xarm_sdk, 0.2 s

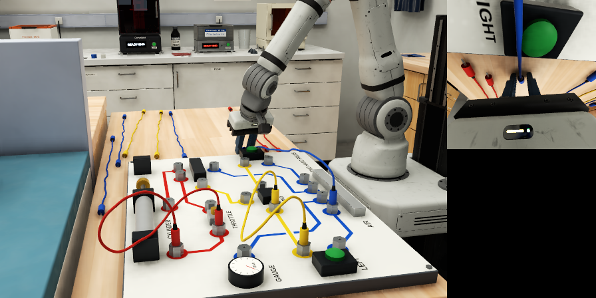R 426 -75 15, 8 -41 -91, 98 18 0, 22. Base. Camera 701 1074 402, -18 -93 -31, -98 19 0
arm.set_servo_cartesian([425.6, -74.8, 15.1, 179.9, 24.9, 100.3])
arm.set_gripper_position(168)
base.move(0.0, 0.0, 0.0)

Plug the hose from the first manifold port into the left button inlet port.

arm.set_servo_cartesian([424.7, -74.6, 12.9, 179.9, 24.8, 100.3])
arm.set_gripper_position(0)
base.move(0.2, 0.0, 0.0)
